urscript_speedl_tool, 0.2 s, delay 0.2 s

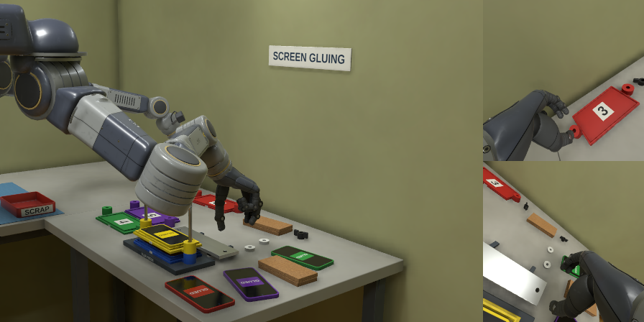R -5 408 1289, 1 100 -1, 79 0 62, 63, tips 15 7 124, 24 86 125, 7 86 125, -10 40 66, -22 39 60. L -128 416 1812, 12 98 -18, -84 0 -54, 31, tips 15 -24 124, 24 -70 125, 7 -70 125, -10 -40 66, -21 -39 60. Base. Camera 500, 0 20 98, 100 -2 0

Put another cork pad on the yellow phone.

speedl(in_tool([-0.215, 0.058, 0.039, -0.01, 0.01, -0.05]), a=5) # right
rq_move(85) # right
set_thumb([0.000, 0.000, 0.000]) # right
set_index([0.000, 0.000, 0.000]) # right
set_middle([0.000, 0.000, 0.000]) # right
set_ring([0.000, 0.000, 0.000]) # right
set_little([0.000, 0.000, 0.000]) # right
speedl(in_tool([0.000, 0.000, 0.000, 0.00, 0.00, 0.00]), a=5) # left
rq_move(173) # left
set_thumb([0.000, 0.000, 0.000]) # left
set_index([0.000, 0.000, 0.000]) # left
set_middle([0.000, 0.000, 0.000]) # left
set_ring([0.000, 0.000, 0.000]) # left
set_little([0.000, 0.000, 0.000]) # left
set_base([0.000, 0.000, 0.00])
